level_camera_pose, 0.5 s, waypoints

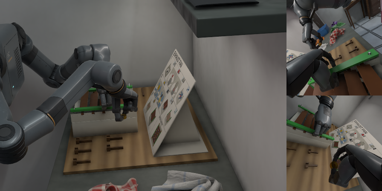R -97 592 1334, 0 100 0, 46 0 89, 10, tips 17 28 107, 25 63 109, 6 45 63, -14 43 57. L -178 624 1502, 0 100 -5, -30 4 95, 7, tips 17 -29 107, 25 -60 109, 6 -45 63, -14 -43 56. Base. Camera 741, -2 36 93, 100 5 0
R476648584500600500546500589010t500500500i500500500m500500500r500500500 L455656626500600495470504595007t500500500i500500500m500500500r500500500 B500500500

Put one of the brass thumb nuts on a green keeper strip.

R476648583500600500546500589000t501505499i499491495 L455657626500600495470505595000t501495498i500506496
